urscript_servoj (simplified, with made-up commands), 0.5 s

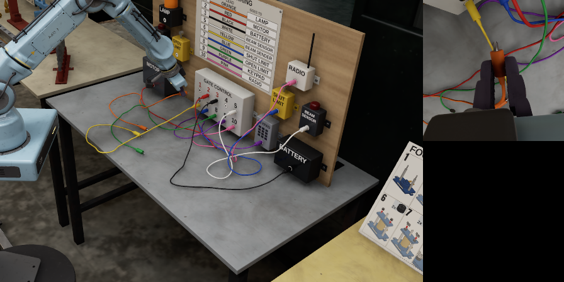R joints -29 46 1 94 -22 18 19, 615 309 148, 40 15 -90, 38 -92 1, 12. Torso joints 578. Base. Camera 622 -1336 1004, 6 84 -55, 100 -4 5
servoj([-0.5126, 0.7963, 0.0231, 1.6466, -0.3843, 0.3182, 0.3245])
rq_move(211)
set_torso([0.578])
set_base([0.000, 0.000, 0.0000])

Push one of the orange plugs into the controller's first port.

servoj([-0.2997, 0.9157, 0.2991, 1.4146, -0.4727, 0.4756, -0.0553])
rq_move(255)
set_base([0.000, 0.000, -0.0003])
